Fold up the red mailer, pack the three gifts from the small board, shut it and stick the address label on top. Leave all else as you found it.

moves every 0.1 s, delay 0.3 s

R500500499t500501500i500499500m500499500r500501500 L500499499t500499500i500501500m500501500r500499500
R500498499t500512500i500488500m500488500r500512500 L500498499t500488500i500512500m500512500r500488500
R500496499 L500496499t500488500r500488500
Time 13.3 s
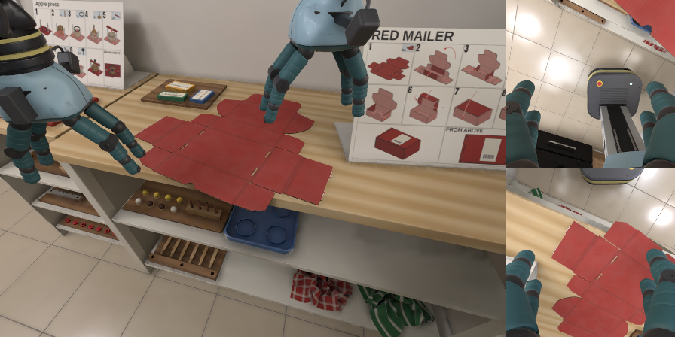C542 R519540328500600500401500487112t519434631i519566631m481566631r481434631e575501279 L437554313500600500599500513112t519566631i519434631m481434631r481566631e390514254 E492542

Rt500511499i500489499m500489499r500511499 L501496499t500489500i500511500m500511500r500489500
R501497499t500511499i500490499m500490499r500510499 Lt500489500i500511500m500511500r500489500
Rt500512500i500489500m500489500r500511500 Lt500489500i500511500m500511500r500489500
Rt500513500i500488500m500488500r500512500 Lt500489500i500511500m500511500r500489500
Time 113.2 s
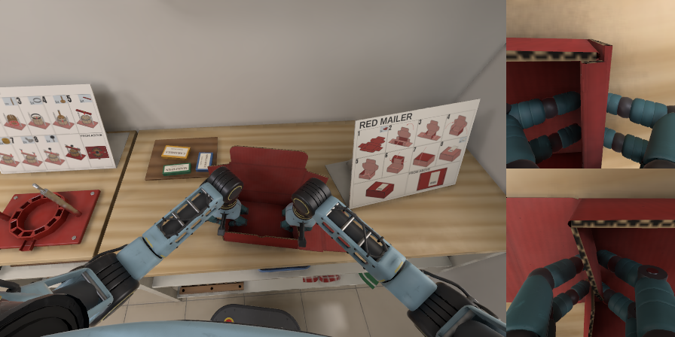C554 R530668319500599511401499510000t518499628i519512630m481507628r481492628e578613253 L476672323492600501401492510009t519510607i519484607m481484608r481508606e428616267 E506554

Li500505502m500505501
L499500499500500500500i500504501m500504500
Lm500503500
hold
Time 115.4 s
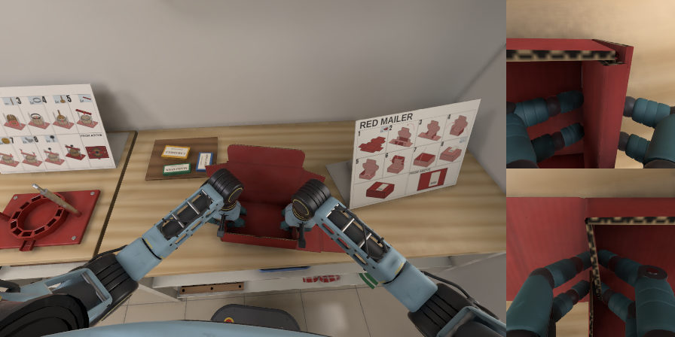C554 R530668318500599512401499511000t518499628i519512630m481507628r481493628e578613252 L475672323490599501401490511010t519513609i519486609m481487609r481513609e428616266 E506554

Lt500492494i500512492m500512492r500488491
L500502499500500501500t500491493i500513490m500513490r500487490
Lt500494496i500509493m500510493r500490493
L500502499t500495497i500507495m500508495r500492495
L500502499t500496497i500506496m500506496
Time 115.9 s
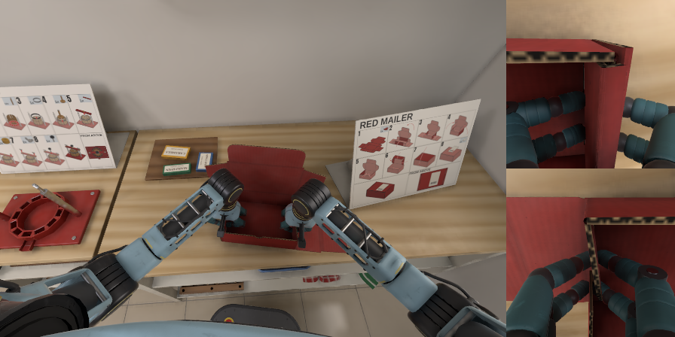C554 R530668318500599512401499511000t518499628i519512630m481507628r481493628e578613252 L475672323490599501401490511004t519510608i519490607m481490607r481510607e428616266 E506554

L500504499t500496498r500493496
L500507499i500505497
R500502498 L500509499m500505497
L500510499500500501500r500494496
L500512499
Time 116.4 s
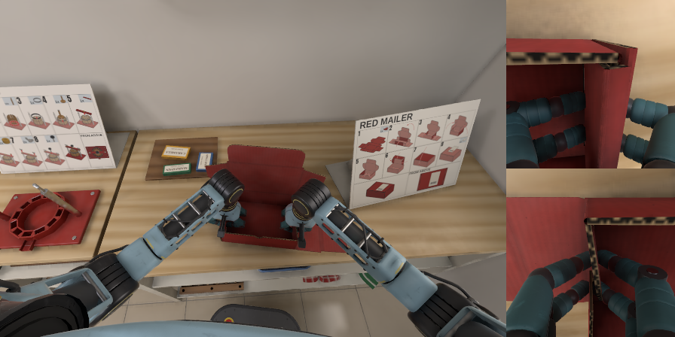C554 R530668318500599512401499511000t518499628i519512630m481507628r481493628e578613253 L475673323489599501401489511004t519510607i519490607m481490607r481510607e428616267 E506554

L500514499t500496498i500506497m500507497r500493496
L499515499t500495497i500507496m500508496r500491495
L499517499t500494497i500509495m500509495r500490494
L499518499t500493496i500510494m500510494r500488493
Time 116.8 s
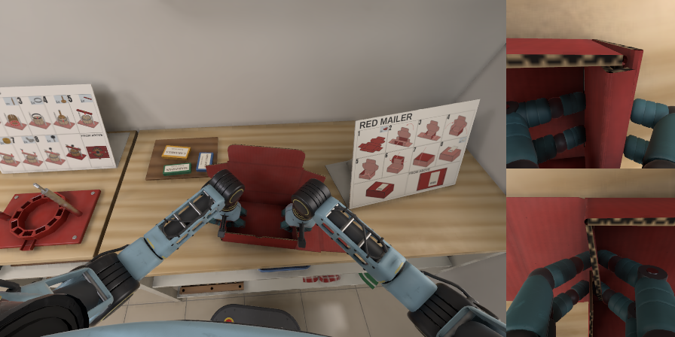C554 R530668319500599512401499511000t518499628i519512630m481507628r481493628e578613253 L475674324489599502401489511003t519510606i519490605m481490605r481510606e428616268 E506554

L499519499t500492496i500511494m500511494r500487493
Lt500491495i500512493m500512493r500486492
L499518499499500501500m500512493
hold
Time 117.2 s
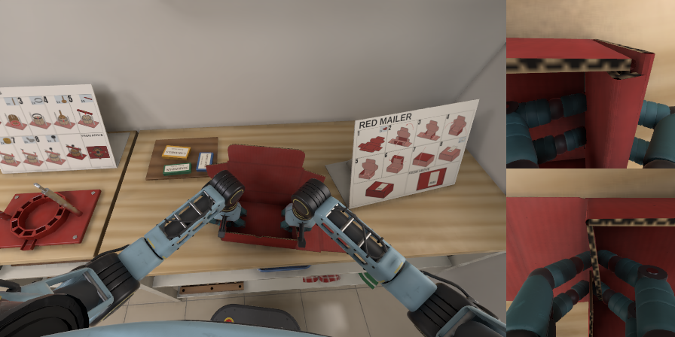C554 R530668319500599512401499511000t518499628i519513630m481507628r481493628e578613254 L475674324489599502401489511003t519510605i519491603m481491604r481510604e428616268 E506554

hold
R500501500496500500500 L499517499t500494497i500508496m500508496r500490495
R500500500493500500500 L499516499t500499499i500502499m500502499r500498499
R500500501493500500500 Lt500499500i500501500m500501500r500499500
Lt500499500i500500501m500500501r500499501
L498514499499500501500t500501502i500496506m500496506r500502504
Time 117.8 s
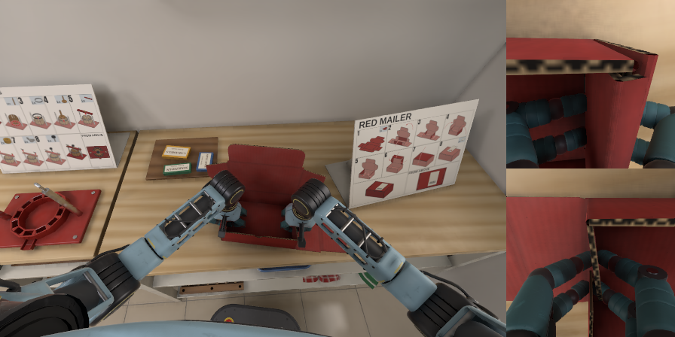C554 R530668319500599512401499511000t518499628i519513630m481507628r481493628e578613254 L475674324489599502401489511003t519510605i519492603m481491603r481510604e429616268 E506554

L497514499499500501500t500499501i500499505m500499504r500499502
R499501500 Lt500496499i500503501m500503501r500495499
Li500505498m500505498r500493496
Li500503499m500504499r500494497
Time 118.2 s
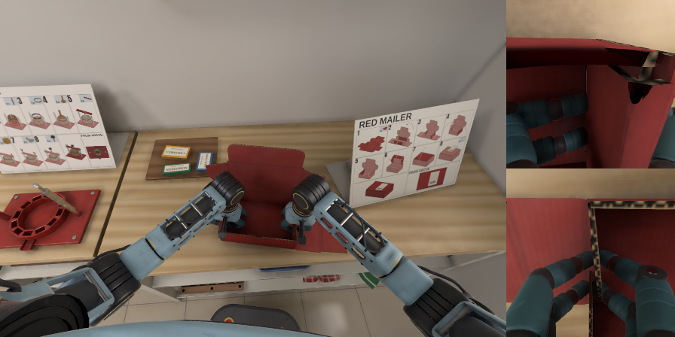C554 R530667319500600506401499511000t518499628i519513630m481507628r481493628e577613256 L475675324488599502401488511006t519513607i519491603m481490604r481513605e429616268 E506554

Lt500497499i500501501m500501500r500496498
Li500500501m500500501r500497499
Lt500498500i500499502m500499502r500498500
Lt500499500i500498502m500498502r500499500
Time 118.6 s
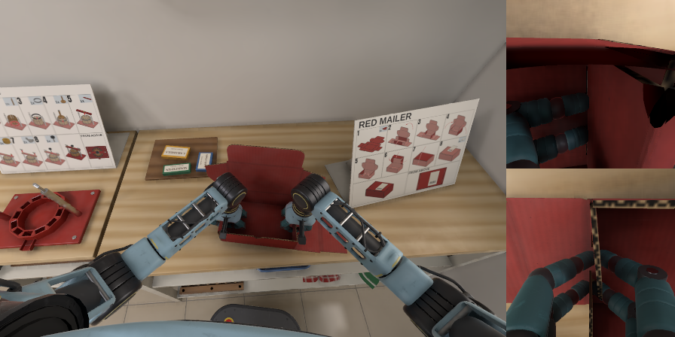C554 R530668318500600506401499511000t518499628i519513630m481507628r481493628e576613255 L475676324486599503402486511005t519513607i519492605m481492605r481513607e429616268 E506554

Lr500499500
Rt500510495i500485494m500492497r500508497 Lt500499500i500497503m500497503
Rt500503498i500495498m500497499r500503499 Lr500500501
R499500500t500499500i500501500m500501500r500499500
Rt500497500i500503500m500503500r500497500 Lr500499500
Rt500495500i500505500m500505500r500495500
Rt500481501i500513500m500516501r500484501
Rt500482502i500509500m500513502r500487502
Rt500487502i500504500m500508502r500492502
Rm500503501 Lm500498503
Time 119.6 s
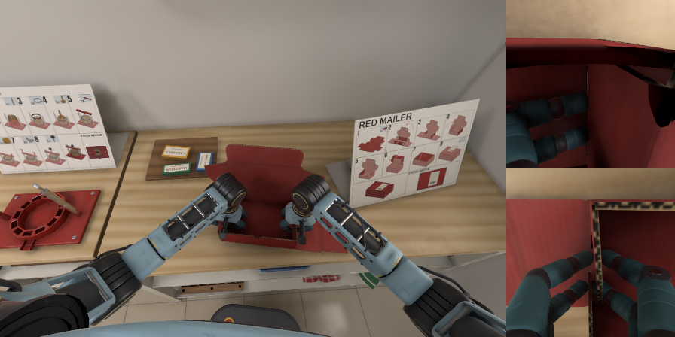C554 R530668318500600506401499511007t518494628i519517631m481511629r481488629e577613255 L475676324487599502402486511006t519513608i519492604m481491604r481514608e429616268 E506554

hold
hold
hold
R499497500
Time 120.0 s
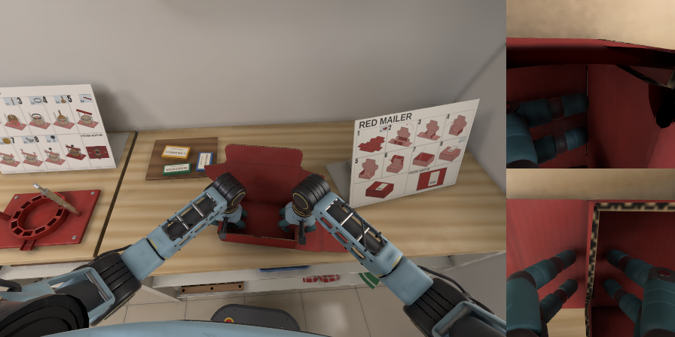C554 R530667318500600506401499511030t518478631i519524631m481522631r481477631e577613255 L475676324487599502401487511006t519513608i519492604m481491604r481514608e429616268 E506554

R499480499498500500500
R500459498497500500500
R502443497496500501500
R508440495495500502500
R525455492496500506500
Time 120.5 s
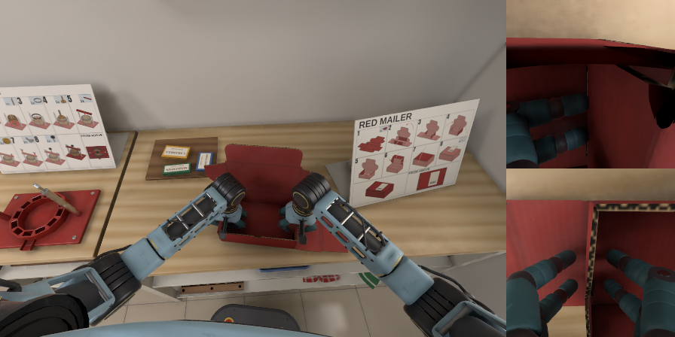C554 R529665318500600505401499511030t518478631i519523631m481522631r481477631e577613255 L475676324487599502401487511006t519513608i519492604m481491604r481514608e429616268 E506554

R543475489498500510500
R558494487500500514500
R565506487501500517500e547488450
R566516491501500518500e541486451
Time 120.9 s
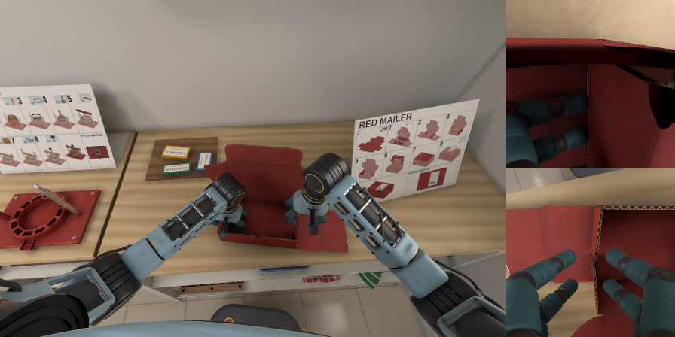C554 R533648316496600501401496511030t518478631i519523631m481522631r481477631e580611257 L475676324487599502401487511006t519513608i519492604m481491604r481514608e429616268 E506554

R564524496502500519500e532486457
R562532501502500519500r500499500e523488467
R557535504503500518500
R541527504502500513500
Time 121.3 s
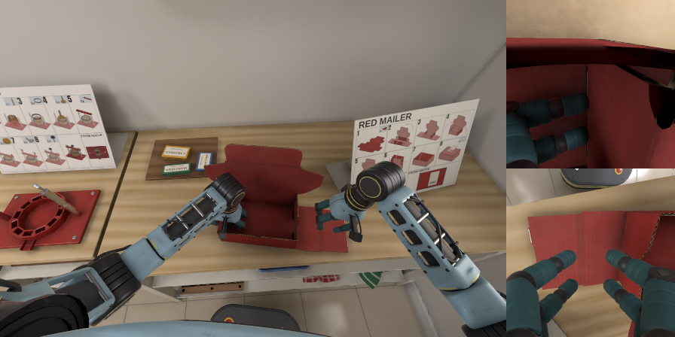C554 R552650312478598502403478511030t518477631i519523631m481522631r481477631e593608244 L475676324487599502401487511006t519513608i519492604m481491604r481514608e429616268 E506554

R523516503
hold
hold
hold
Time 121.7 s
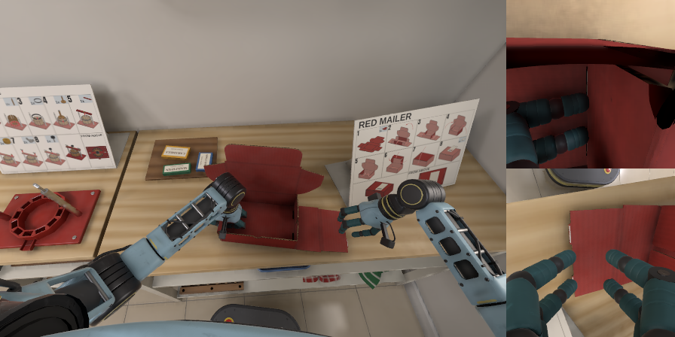C554 R568660313460592504409460510030t518477631i519523631m481522631r481477631e599605236 L474676324487599502401487511006t519513608i519492604m481491604r481514608e428616268 E506554

hold
hold
hold
R498500501
R497500502
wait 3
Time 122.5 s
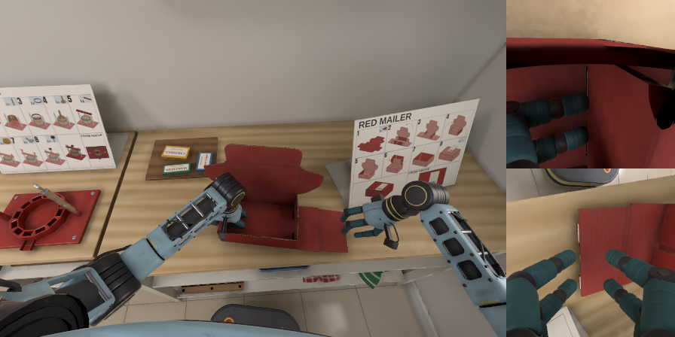C554 R569661313459591504409459510030t518477631i519523631m481522631r481477631e599605235 L475676324487599502401487511006t519513608i519492604m481491604r481514608e429616268 E506554

R499513501500501501500t500503500i500497500m500498500r500503500
R499523501500502502500t500504500i500496500m500496500r500505500
R498526501t500504500i500496500
R498519501t500504500i500496500m500496500r500505500
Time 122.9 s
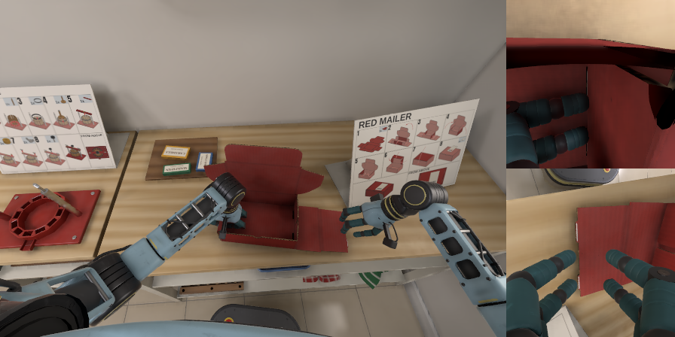C554 R569661314459591504409459510030t518478631i519523631m481522631r481477631e599605236 L475676324487599502401487511006t519513608i519492604m481491604r481514608e429616268 E506554

R497512501i500496500m500497500
R497508501t500506498i500491497m500491497r500510497
R495506501t500501500i500498500m500499500r500501500
R493503501t500506498i500491497m500491497r500510496
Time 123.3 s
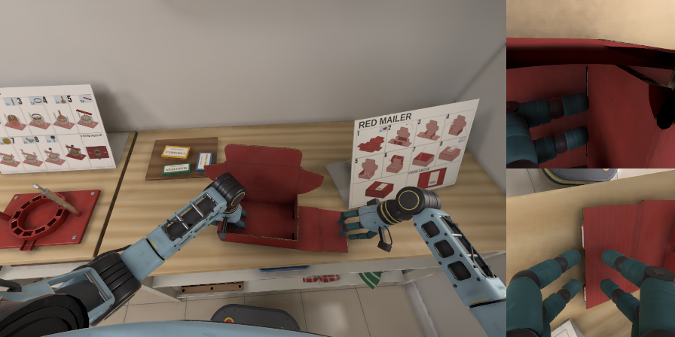C554 R569668314458590505410457511020t518483631i519519631m481518631r481482631e597606236 L475676324487599502401487511006t519513608i519492604m481491604r481514608e429616268 E506554

R491501501t500498501i500503501m500503501r500498501
R490500501i500503502m500503502r500496502
R489500501
R490500501t500498501i500502501r500498501
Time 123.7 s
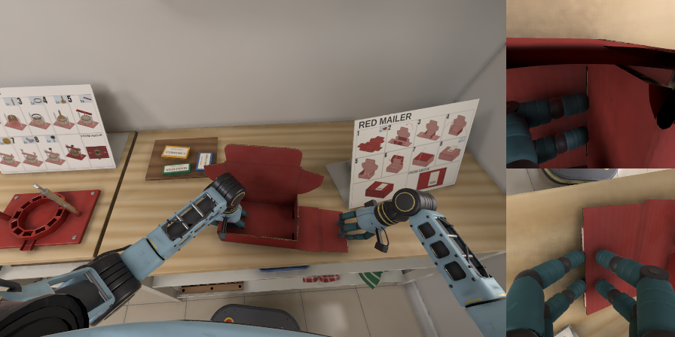C554 R568669314458591505410458511009t518487630i519512629m481512629r481488629e596607236 L474676324487599502401487511006t519513608i519492604m481491604r481514608e428616268 E506554

R492497501500500502500
R492491501500499504500t500501501
R490480501501500507500t500504499i500496499m500496499r500505499
R487469502501500510500t500508497i500491497m500491497r500512496 L497509499
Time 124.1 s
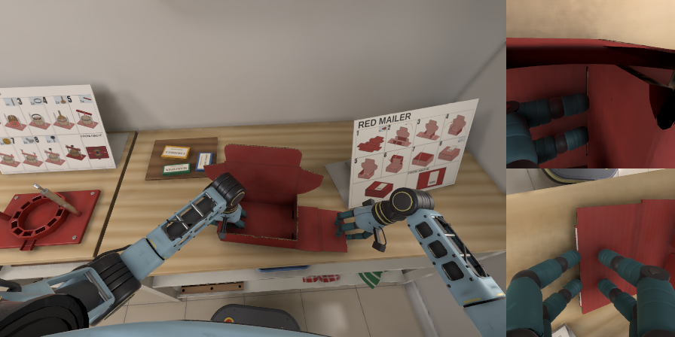C554 R566669314459591505410458511018t518482631i519516631m481516631r481482631e596607237 L474676324487599502401487511006t519513608i519492604m481491604r481514608e428616268 E506554

R479463502501500512500
R474463503501500513500t500508497r500513496
R479472503501500510500t500506498i500495498m500495498r500509497 Li500498503m500498503r500497499
R488483502t500503500i500498500m500497500r500505499 Lt500497499i500499503m500499503
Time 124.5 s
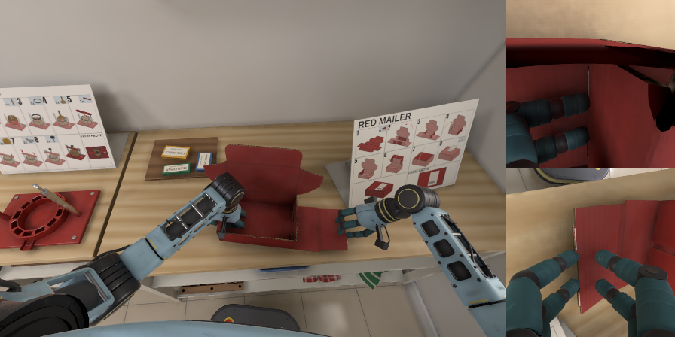C554 R564662314453588506413453511013t518482631i519511630m481511630r481482631e596607236 L474676324487599502402487511006t519514608i519492604m481492604r481514608e428616268 E506554

Rt500500501i500500501m500500501r500502500
Rt500498501i500502501m500502501r500500501
Ri500503501m500503501r500499500
Rt500500501i500502501m500502501 Lt500498499i500498503m500498503
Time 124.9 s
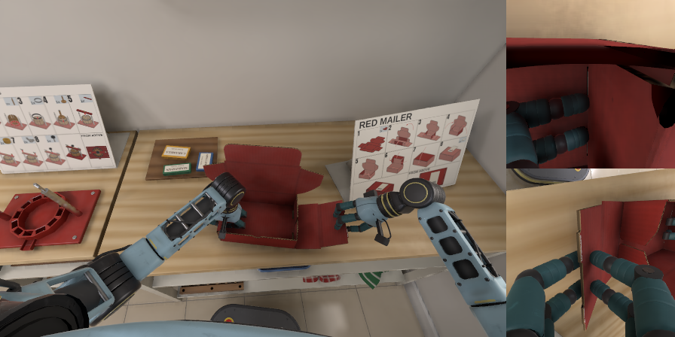C554 R559654315445583507418444510002t518489629i519507628m481507629r481489629e597607235 L475676324488599502401487511006t519514608i519492604m481491604r481514608e429616268 E506554

R499500501500499499500t500500501i500502501m500502501r500501500 Lr500498499
R505497501499499493500t500496501i500506501m500506501r500497501
R511498500499498487500t500489500i500514501m500514501r500489501
R518511499498499485500t500484500i500519501m500519501r500484501
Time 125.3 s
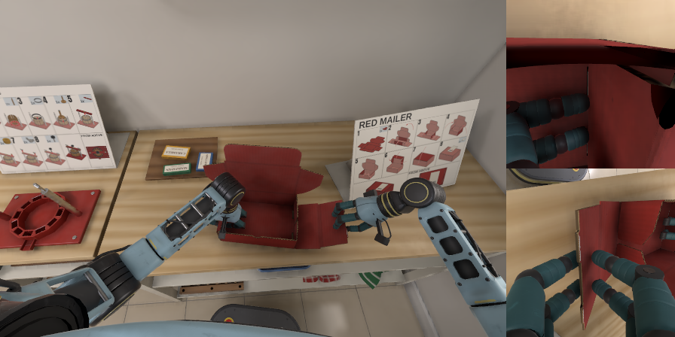C554 R559654315444582507418443510006t518487630i519509630m481509630r481487630e597607235 L474676324488599502401488511006t519514608i519492604m481491604r481514608e429616268 E506554

R521527499499499487500r500486500
R516539499i500509500m500509500r500489499
R506540500
R489527501500500500500r500499500
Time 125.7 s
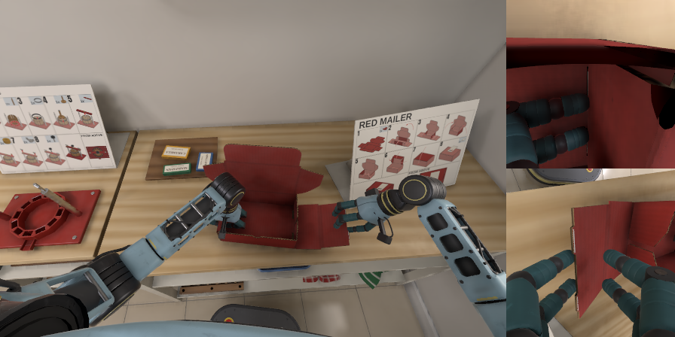C554 R562655315453588505412453510034t518474631i519524631m481524631r481475632e599605236 L475676324488599502401488511006t519514608i519492604m481491604r481514608e429616268 E506554

R474510503500500503500e486511503
R472493503501500506500r500502500
R476480502501500507500
R477466502501500508500r500501500
